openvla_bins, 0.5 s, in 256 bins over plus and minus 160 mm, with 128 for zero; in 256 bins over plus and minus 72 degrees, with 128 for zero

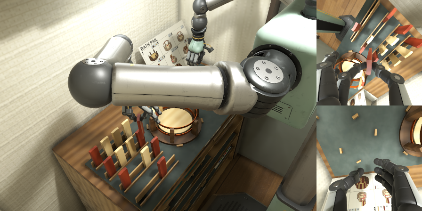R 207 -227 1324, 5 73 68, -69 52 -50, 24, tips 0 -22 145, 23 20 146, 0 20 146, -23 20 146. L -77 48 954, 17 72 67, -98 8 16, 5, tips 0 13 145, 23 -78 145, 0 -10 147, -23 -81 143. Base. Camera 951, -5 -73 -68

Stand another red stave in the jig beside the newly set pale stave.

128 128 128 128 128 128 49 128 128 128 128 128 128 128 128 128 128 128 128 164 67 192 125 93 94 0 128 128 128 128 128 128 128 128 128 128 130 129 128 128 128
